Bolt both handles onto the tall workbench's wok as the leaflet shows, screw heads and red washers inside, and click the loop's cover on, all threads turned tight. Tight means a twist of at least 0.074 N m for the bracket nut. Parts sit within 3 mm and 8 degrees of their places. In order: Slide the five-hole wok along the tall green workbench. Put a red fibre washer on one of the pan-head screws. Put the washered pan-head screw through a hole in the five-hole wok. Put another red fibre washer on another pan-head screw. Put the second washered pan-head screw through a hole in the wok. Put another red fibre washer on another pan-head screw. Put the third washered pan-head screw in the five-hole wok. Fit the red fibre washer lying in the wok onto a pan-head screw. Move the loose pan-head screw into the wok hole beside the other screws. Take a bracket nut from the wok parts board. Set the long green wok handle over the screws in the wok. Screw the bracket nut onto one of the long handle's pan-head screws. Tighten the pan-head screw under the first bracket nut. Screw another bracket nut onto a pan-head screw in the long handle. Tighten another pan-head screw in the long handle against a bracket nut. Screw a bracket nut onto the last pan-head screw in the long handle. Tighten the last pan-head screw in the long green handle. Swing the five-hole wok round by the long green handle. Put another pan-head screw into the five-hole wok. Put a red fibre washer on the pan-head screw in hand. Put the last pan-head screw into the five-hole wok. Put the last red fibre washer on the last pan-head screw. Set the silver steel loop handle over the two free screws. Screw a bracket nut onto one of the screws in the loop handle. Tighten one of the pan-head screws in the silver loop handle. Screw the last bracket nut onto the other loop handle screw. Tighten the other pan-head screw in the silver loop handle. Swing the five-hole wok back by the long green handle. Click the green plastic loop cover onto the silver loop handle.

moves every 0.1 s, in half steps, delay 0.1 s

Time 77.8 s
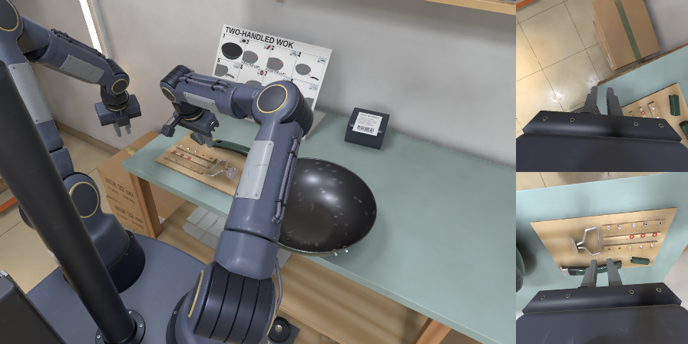C542 R457659458517595526415501552017e507588389 L391660474481593531587501550017e381552403

R427532556e411552534 L407504557518498509500
R450548537 L425502546516498507500
R477558520 L449500532511498504500
R495554507 L474498515
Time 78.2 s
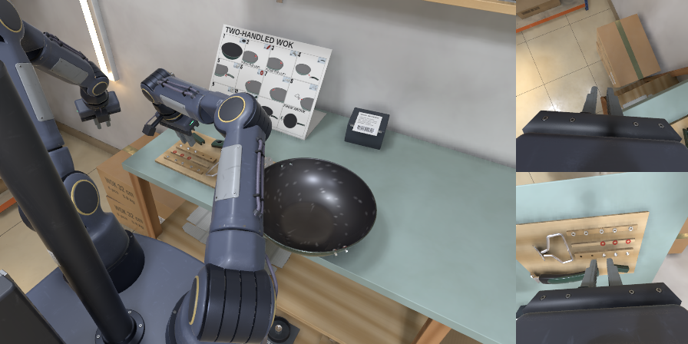C542 R444668468517595526415501552017e489599397 L374661485476588540586500551017e379554406

R498540500
R501522496
hold
R502498498
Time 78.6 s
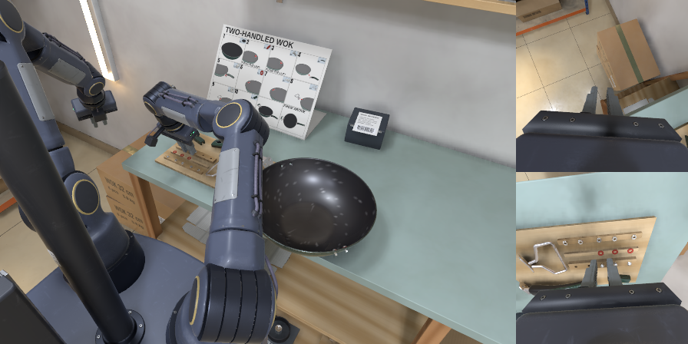C542 R443675468516595526414500552017e488603398 L372661487476588541586500551017e379554407

hold
L500498498
hold
hold
R503498495
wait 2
